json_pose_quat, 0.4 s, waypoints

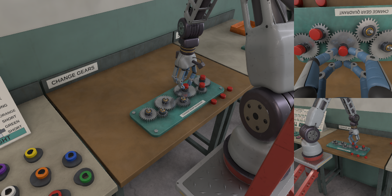R 677 -161 60, 1 0 -100, -2 100 0, 25, tips 19 -19 147, 18 21 147, -18 8 143, -18 -10 143. Base. Camera 169 477 608, 60 -50 -62, -64 -76 0
{"arm": {"position": [0.677, -0.161, 0.060], "rotation": [0.003, -0.008, 1.000, 0.000], "gripper": 0.025, "thumb": [0.019, -0.019, 0.147], "index": [0.018, 0.021, 0.147], "middle": [-0.018, 0.008, 0.143], "ring": [-0.018, -0.010, 0.143]}, "base": [0.000, 0.000, 0.000]}

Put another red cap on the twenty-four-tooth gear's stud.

{"arm": {"position": [0.677, -0.161, 0.064], "gripper": 0.032, "thumb": [0.019, -0.024, 0.146], "index": [0.018, 0.024, 0.147], "middle": [-0.018, 0.022, 0.146], "ring": [-0.018, -0.023, 0.146]}}
